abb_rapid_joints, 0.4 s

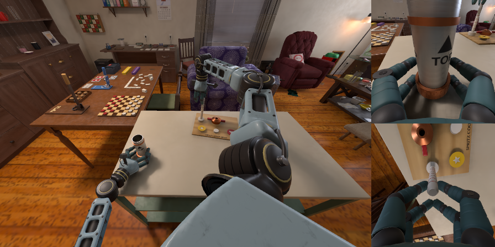R joints 121 79 -123 60 -85 91 52, 417 -639 165, 0 0 -100, -29 96 0, 10, tips 19 -14 130, 19 13 130, -19 6 128, -19 -6 128. L joints 30 -8 -49 58 97 -26 7, 507 -238 33, 32 -93 -17, -95 -32 0, 53, tips 19 35 131, 19 -34 131, -19 -36 131, -19 36 131. Torso joints 666. Base. Head -53 42. Camera 103 -70 572, 44 -59 -68, -80 -60 0
T_ROB_R: MoveAbsJ [121.2,79.4,-122.6,60.0,-84.5,91.0,51.9], vmax, fine, tool0;
T_ROB_R: g_MoveTo 10.1;
T_ROB_R: Set_thumb [18.6,-13.5,129.9];
T_ROB_R: Set_index [18.6,12.7,130.0];
T_ROB_R: Set_middle [-18.6,5.6,127.8];
T_ROB_R: Set_ring [-18.6,-6.2,128.0];
T_ROB_L: MoveAbsJ [29.5,-8.0,-49.0,58.3,96.5,-25.7,7.1], vmax, fine, tool0;
T_ROB_L: g_MoveTo 53.2;
T_ROB_L: Set_thumb [18.6,35.1,131.1];
T_ROB_L: Set_index [18.6,-34.4,130.9];
T_ROB_L: Set_middle [-18.6,-36.2,131.3];
T_ROB_L: Set_ring [-18.6,36.1,131.3];
Set_torso [665.9];
Set_base [0.0,0.0,0.0];
Set_head [-53.5,42.5];

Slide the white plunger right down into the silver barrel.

T_ROB_R: MoveAbsJ [127.5,78.7,-118.2,64.8,-87.5,100.7,48.0], vmax, fine, tool0;
T_ROB_R: g_MoveTo 0.0;
T_ROB_R: Set_thumb [18.6,-4.3,126.5];
T_ROB_R: Set_index [18.6,-1.2,123.9];
T_ROB_R: Set_middle [-18.6,-1.7,124.2];
T_ROB_R: Set_ring [-18.6,0.8,124.0];
T_ROB_L: MoveAbsJ [29.5,-7.9,-49.0,58.4,96.5,-25.7,7.1], vmax, fine, tool0;
T_ROB_L: g_MoveTo 53.8;
T_ROB_L: Set_thumb [18.6,35.3,131.1];
T_ROB_L: Set_index [18.6,-35.3,130.9];
T_ROB_L: Set_middle [-18.6,3.9,118.2];
T_ROB_L: Set_ring [-18.6,-4.7,118.2];
Set_base [-0.2,-0.1,0.0];
